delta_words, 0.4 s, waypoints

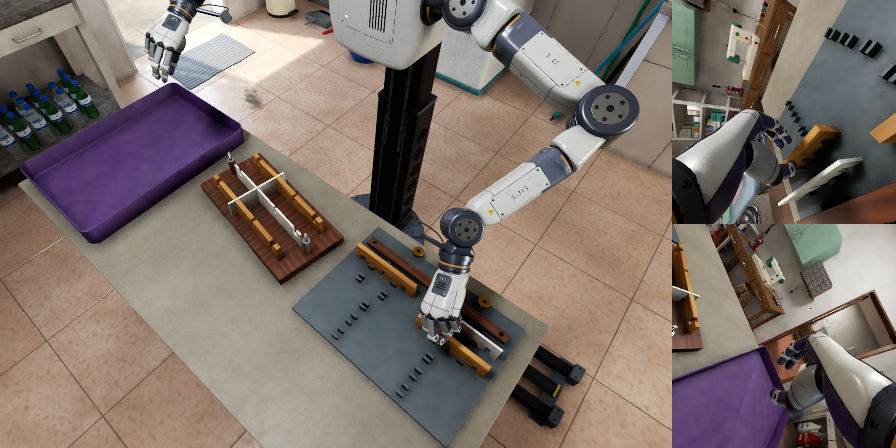R -441 619 944, -41 88 -24, -12 -31 -94, 37, tips 15 21 124, 24 72 125, 6 73 125, -10 40 66, -21 39 60. L 219 823 338, 34 88 -32, 68 1 73, 26, tips 15 -26 124, 24 -67 125, 6 -68 126, -10 -40 66, -22 -39 60. Base. Camera 905, -1 80 60, 100 1 0

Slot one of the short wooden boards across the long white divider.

R right 0 open 1t500500500i500500500m500499500r500500500l501500499 L left 1 down 32 near 1 close 10t500496500i500505500m500506500r500500500l500500500 B500500500
